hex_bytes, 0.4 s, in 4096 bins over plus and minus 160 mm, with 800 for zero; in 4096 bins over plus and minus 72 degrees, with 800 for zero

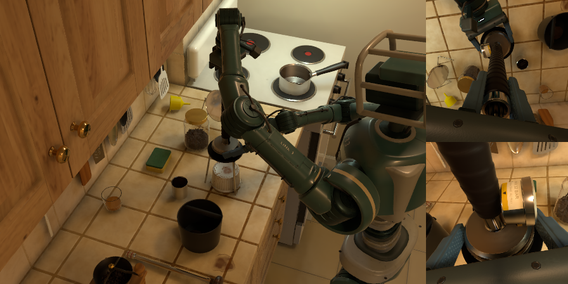R 45 1146 1252, -89 46 2, 2 0 100, 92. L 42 901 1249, 0 100 1, -65 1 -76, 29. Base. Camera 1329, 0 67 74, 100 0 0

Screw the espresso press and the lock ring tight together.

8008008008008008004718028037FC8007FEB10A0F800800800
